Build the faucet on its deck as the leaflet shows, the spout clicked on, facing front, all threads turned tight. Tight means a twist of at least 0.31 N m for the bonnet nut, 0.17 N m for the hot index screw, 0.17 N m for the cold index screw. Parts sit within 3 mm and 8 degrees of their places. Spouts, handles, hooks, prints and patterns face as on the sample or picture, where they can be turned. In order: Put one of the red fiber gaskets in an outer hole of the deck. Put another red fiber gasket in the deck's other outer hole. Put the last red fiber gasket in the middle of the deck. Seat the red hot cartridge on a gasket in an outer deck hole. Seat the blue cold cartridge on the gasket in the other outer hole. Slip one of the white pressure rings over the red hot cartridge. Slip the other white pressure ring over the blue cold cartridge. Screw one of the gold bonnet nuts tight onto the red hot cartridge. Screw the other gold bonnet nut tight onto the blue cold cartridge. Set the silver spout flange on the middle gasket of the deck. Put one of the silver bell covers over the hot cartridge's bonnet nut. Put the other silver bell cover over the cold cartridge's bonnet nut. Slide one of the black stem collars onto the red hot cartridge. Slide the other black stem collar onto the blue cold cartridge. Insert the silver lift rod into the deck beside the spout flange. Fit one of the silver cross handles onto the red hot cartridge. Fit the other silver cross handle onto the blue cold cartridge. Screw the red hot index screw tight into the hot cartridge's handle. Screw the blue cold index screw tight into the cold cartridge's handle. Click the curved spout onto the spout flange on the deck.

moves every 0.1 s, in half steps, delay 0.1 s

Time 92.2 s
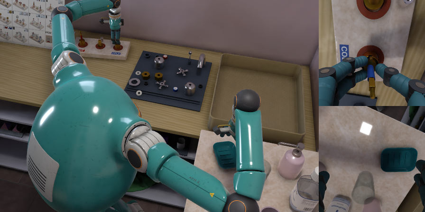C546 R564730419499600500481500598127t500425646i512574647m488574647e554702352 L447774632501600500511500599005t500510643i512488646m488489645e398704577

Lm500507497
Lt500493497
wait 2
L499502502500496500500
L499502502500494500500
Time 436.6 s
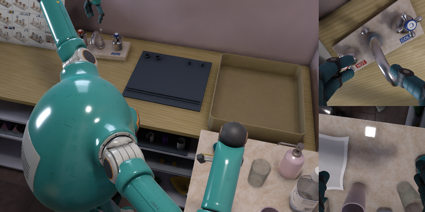C546 R549730389499600500507500600127t500425646i512574647m488574647e522701326 L421738632494600503572507431054t500536645i512465646m488465647e392670564

hold
hold
hold
hold
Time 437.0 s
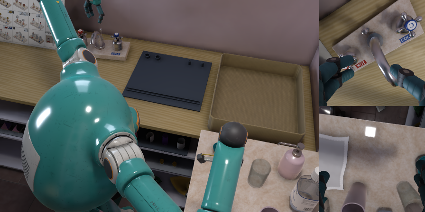C546 R549730389499600500507500600127t500425646i512574647m488574647e522701326 L421738632494600503572507431054t500536645i512465646m488465647e392670564

done
